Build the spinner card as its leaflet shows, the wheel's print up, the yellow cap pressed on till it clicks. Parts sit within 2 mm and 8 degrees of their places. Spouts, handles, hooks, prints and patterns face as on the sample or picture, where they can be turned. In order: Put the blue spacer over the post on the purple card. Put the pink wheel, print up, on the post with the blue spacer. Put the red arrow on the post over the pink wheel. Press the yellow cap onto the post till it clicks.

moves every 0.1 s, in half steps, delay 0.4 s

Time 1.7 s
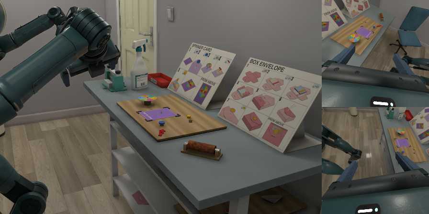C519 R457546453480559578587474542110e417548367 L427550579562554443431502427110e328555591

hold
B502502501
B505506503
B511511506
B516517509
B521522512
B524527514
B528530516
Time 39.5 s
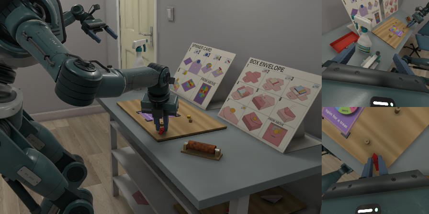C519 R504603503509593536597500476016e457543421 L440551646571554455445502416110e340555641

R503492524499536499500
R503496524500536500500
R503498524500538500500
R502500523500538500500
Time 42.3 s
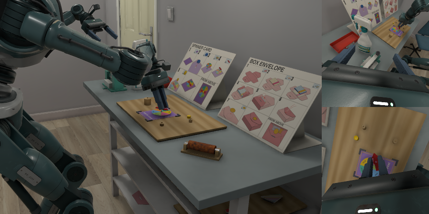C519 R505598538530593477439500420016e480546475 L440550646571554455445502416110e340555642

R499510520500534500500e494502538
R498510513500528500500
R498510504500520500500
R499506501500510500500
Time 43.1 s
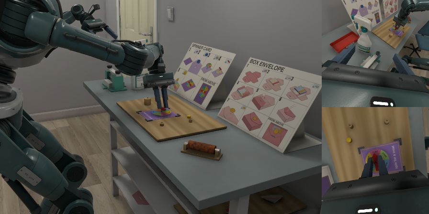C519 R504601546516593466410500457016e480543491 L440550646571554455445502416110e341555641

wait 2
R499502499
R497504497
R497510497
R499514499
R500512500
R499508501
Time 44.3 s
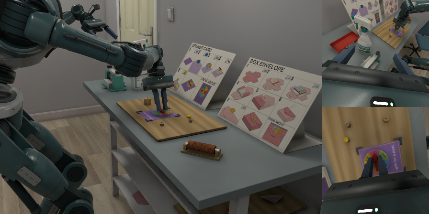C519 R504604545516593466410500457016e480545491 L440550646571554455445502416110e341555641

hold
hold
hold
R501500499500500500507
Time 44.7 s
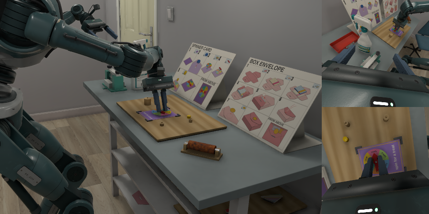C519 R504604546516593466410500457016e479545491 L440550646571554455445502416110e341555641

hold
hold
hold
R500496500
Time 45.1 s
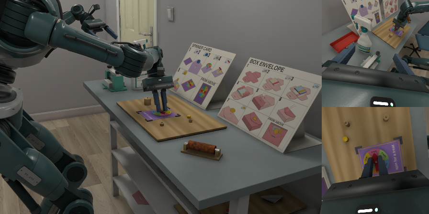C519 R504604546516593466410500457016e479545491 L440550646571554455445502416110e341555641

R500488500
R500484500500498500505
R500484500500494500500
R503484500499486499500
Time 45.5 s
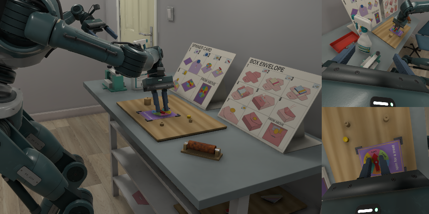C519 R504604545516593466410500457023e479545491 L440550646571554455445502416110e341555641

R506484500499474499500
R509486498496468498500
R512490495496466498500
R514492495497464497500
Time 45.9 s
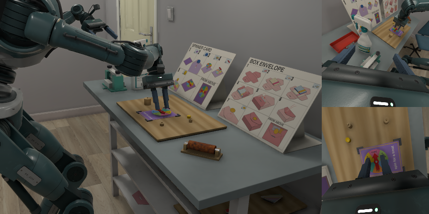C519 R504601545517593466410500455028e480544490 L440550646571554455445502416110e341555641

R516494494497464497500
R516496494497464497500
R516498494497464497500
R516498494497466497500
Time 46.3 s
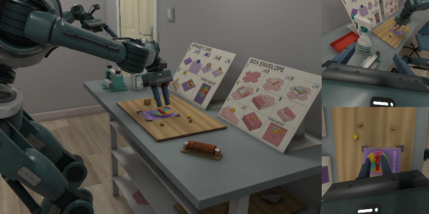C519 R506598545526592469423500436028e482541488 L440550646571554455445502416110e341555641

R516500494497466497500
R513500494497464497500
R515498492497464497500
R516498494500466497500
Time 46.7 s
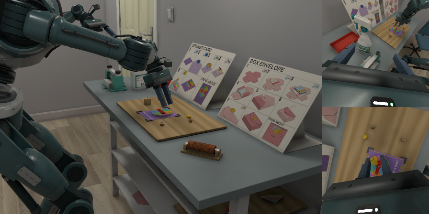C519 R509597544536590476444500417028e483538482 L440550646571554455445502416110e341555641

R514500495500466497500
R513502494499464496500
R513500494499464496500
R514500495500466497500
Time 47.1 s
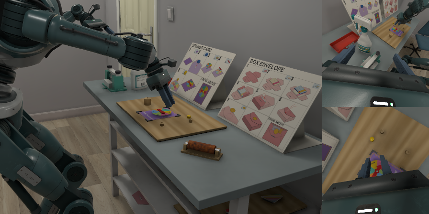C519 R512597542544589485468500405028e484536476 L440550646571554455445502416110e341555641

R514500495500466497500
R513500494502464496500
R513500494502464496500
R515500492500466497500
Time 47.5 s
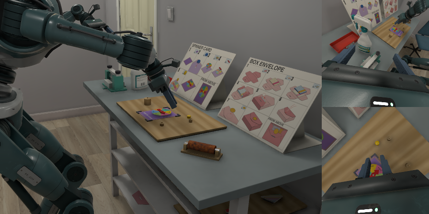C519 R516597541549587498495500400028e484534468 L440550646571554455445502416110e341555641

R513500494500466497500
R513500494502464496500e494488466
R513500494503464497500e494484466
R513500494503464497500e493484468
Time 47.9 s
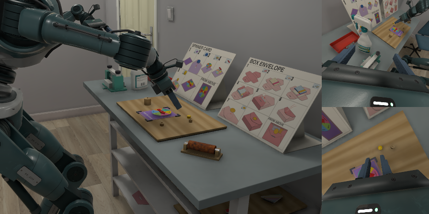C519 R519597540550586512523500403028e483532460 L440550646571554455445502416110e341555641

R513500494502466496500
R513500494503466497500
R513502494503464497500
R512502492503464497500
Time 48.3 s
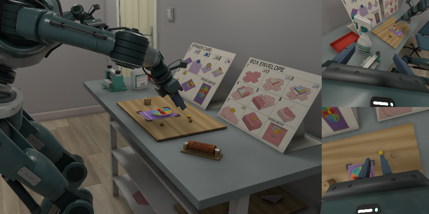C519 R522597538547584526548500412028e482530453 L440550646571554455445502416110e341555641

R512502492501464499500
R512502492501470499500
R513502494501482499500
R510504494501490499500
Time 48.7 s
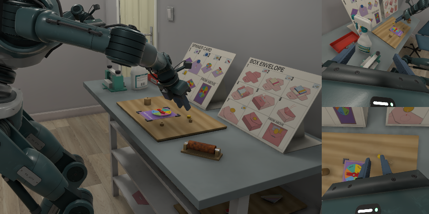C519 R525597537540582540570500429028e481527447 L440550646571554455445502416110e341555642

hold
hold
hold
hold
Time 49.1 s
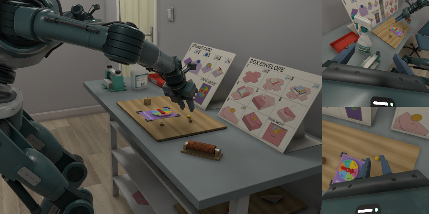C519 R528597535532581549584500445028e480526445 L440550646571554455445502416110e341555642

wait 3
R502506506
R505514512
R506516513
R506516510
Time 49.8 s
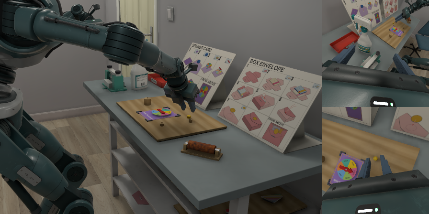C519 R528598535531581550585500447028e480526445 L440550646571554455445502416110e341555642

R502518506
R501520501
R501516501
R500512500
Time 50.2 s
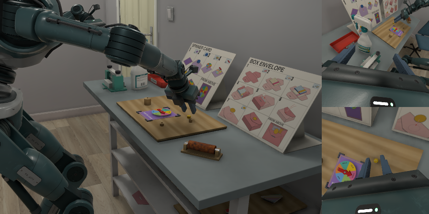C519 R529600537531581550585500447028e480527447 L440550646571554455445502416110e341555642

hold
R500502500
hold
R500500500500500500482
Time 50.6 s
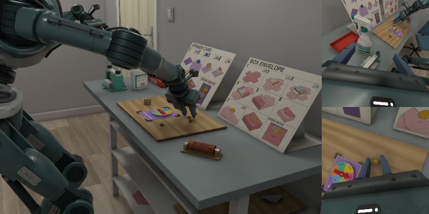C519 R530604538531581550585500447028e481529449 L440550646571554455445502416110e341555642

hold
hold
hold
hold
hold
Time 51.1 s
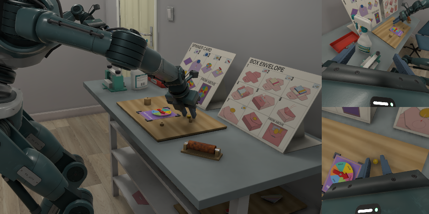C519 R529605538531581550585500447026e481530449 L440550646571554455445502416110e341555642

R500500500500500500496
R500500500500500500505
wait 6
R500488500e503488500
R499476501500502500500
R487470506500508500500
R472470511500514500500
R455478519500516500500
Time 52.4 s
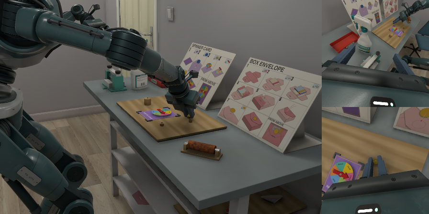C519 R529605538531581550585500447013e481530449 L440550646571554455445502416110e341555642

R441490523500516500500
R432498526500516500500
R433500527500518500500
R442502525500518500500e504518523
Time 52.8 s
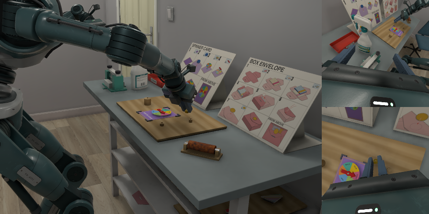C519 R526599539534581548581500442013e481527448 L440550646571554455445502416110e341555642

R454504520500516500500
R467510514500516500500
R480512507500516500500
R487512503501512501500
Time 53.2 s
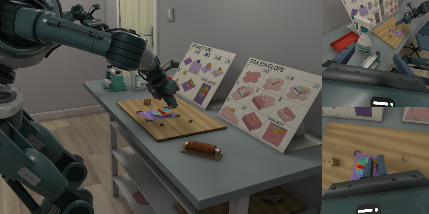C519 R512598544540581543573500432013e481531449 L440550646571554455445502416110e341555642

R494508502500508500500
R499506501500504500500
hold
hold
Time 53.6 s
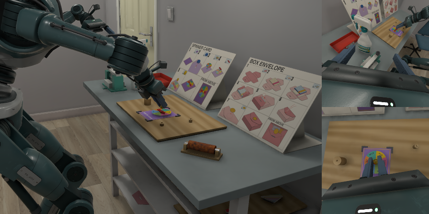C519 R504599548545581537564500423013e481535454 L440550646571554455445502416110e341555642

hold
hold
hold
hold
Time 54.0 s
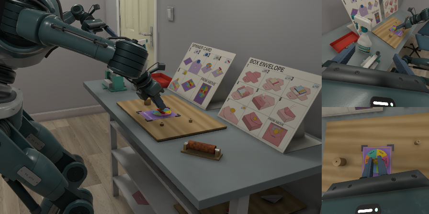C519 R503601548547581536561500421013e481537455 L440550646571554455445502416110e341555642

R501500501
R503500503
R503504503
R501506501
R500506500
R500506500
hold
R500502500
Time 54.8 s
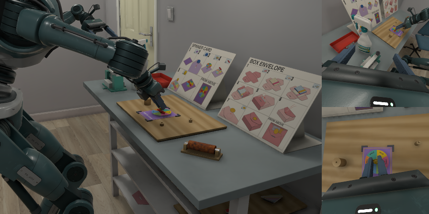C519 R504601548546581536561500421013e481537456 L440550646571554455445502416110e341555642

hold
hold
hold
hold
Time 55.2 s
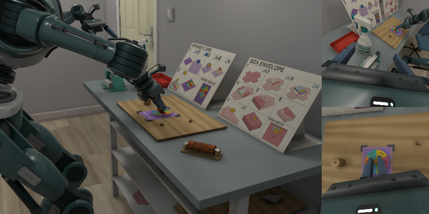C519 R504602548547581536561500421013e481538456 L440550646571554455445502416110e341555642

hold
R500502500500500500510
R500502500500500500506
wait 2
R500490500
R500476500
R500474500497500503500
R500486500492500509500
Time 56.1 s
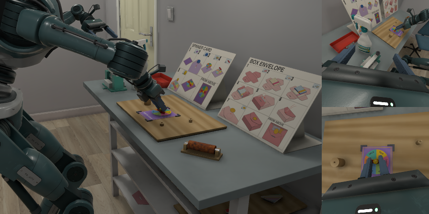C519 R504602548547581536561500421019e481538456 L440550646571554455445502416110e341555642

R499498499488500516500
R500502497483500523500e513474526
R500502500480500526480
R500502500480500526500
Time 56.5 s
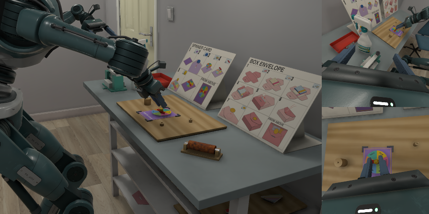C519 R504598548546582535561500421019e481536456 L440550646571554455445502416110e341555642

R499502499482500524500
R499500499482500524500
R499500499480500526500
R499502499480500526500
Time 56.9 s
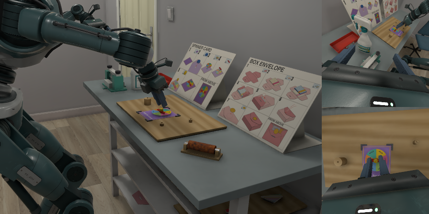C519 R504598548532591525561500421018e484531461 L440550646571554455445502416110e341555642

R499502499482500522500
R497500500488500516500
R497500500492500509500
hold
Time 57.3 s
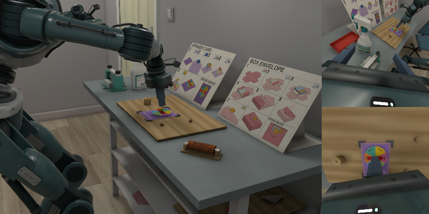C519 R504599548513599511561500421000e485529469 L440550646571554455445502416110e341555641

hold
hold
hold
hold
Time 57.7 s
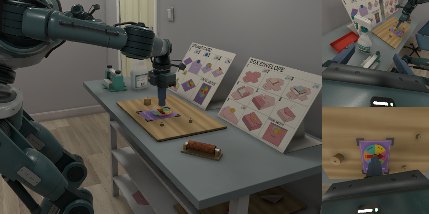C519 R503599547500600501561500421000e486529475 L440550646571554455445502416110e341555641

R499508499
R497518497
R499518499
R500514500
R501516501
R500522500
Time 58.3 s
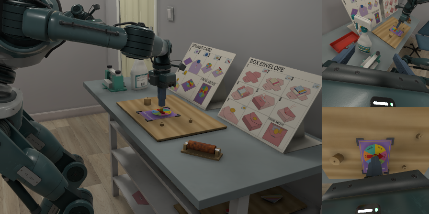C519 R503600547500600500561500421000e486529475 L440550646571554455445502416110e341555641

R500528500
R500534500
R500540500
R500546500
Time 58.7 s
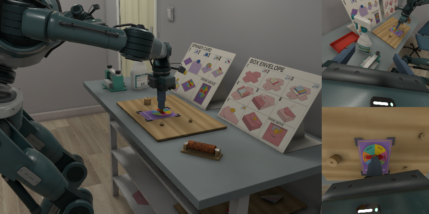C519 R503602547501600500561500421000e485530476 L440550646571554455445503416110e341555641

R500550500500500503500
R500554500
R500556500
hold
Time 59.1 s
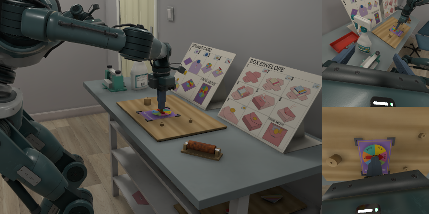C519 R503602547501600500561500421000e485531476 L440550646571553455445503416110e340555641

R504506502499500501510 L507504502
R504506502500500500505
hold
hold
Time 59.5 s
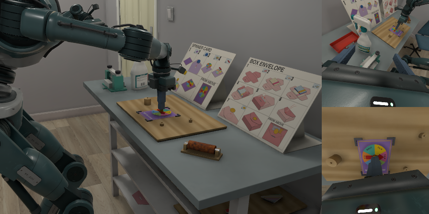C519 R503602547500600500561500421000e485531476 L439550646572553455445503416110e340555641

hold
R500506500
R500504500
R500502500
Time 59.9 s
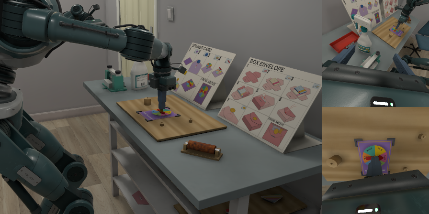C519 R503602547500600500561500421000e486531476 L440551646571554455445502416110e340556642

R500500500
hold
R500494500
R500484500500500500540
R499470499503500497540
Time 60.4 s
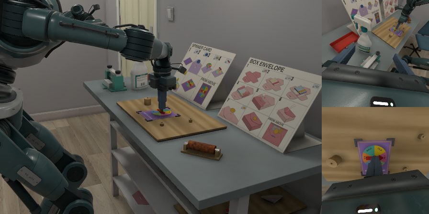C519 R503602547500600500561500421000e485530476 L440551646571554455445502416110e340555641

R496460498508500491540
R493458495514500482540
R491458492518500478540
R488458489517500477540
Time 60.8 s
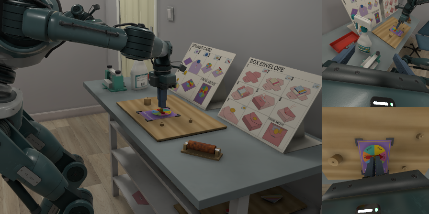C519 R503599547501600500561500421008e486530475 L440551646571554455445502416110e340555641

R482460486518500476540
R478464485518500476540
R476468482518500476540
R474470480518500476540
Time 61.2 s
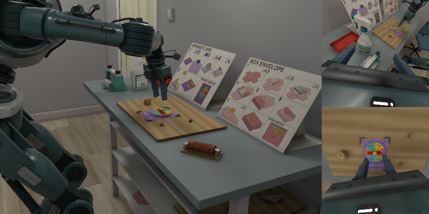C519 R501590546514598511561500421044e486525467 L440551646571554455445502416110e340555641

R471472480518500478534
R473474481515500481500
R477476483511500485500
R485486489506500492500
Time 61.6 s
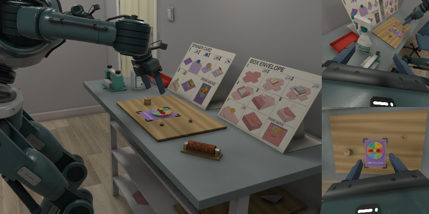C519 R497581542533591525561500421080e484523455 L440551646571554455445502416110e340555641

hold
R501500499
R500500500500500500500
R500500500
